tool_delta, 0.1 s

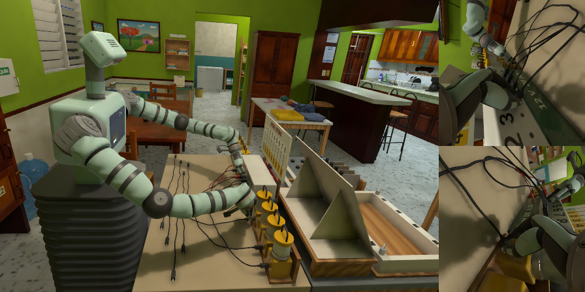R 162 633 825, 42 91 4, -9 0 100, 5, tips 13 28 104, 15 52 105, 5 38 53. L 147 556 1039, 42 91 4, -9 0 100, 5, tips 13 -28 105, 13 -53 106, 5 -38 53. Base. Camera 676, 2 37 93, 100 -6 0

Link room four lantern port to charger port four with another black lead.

R500500496500500500505t500496500i499503500m500500501 L501500496500500500508t500507500i500495500m500500501 B500500500
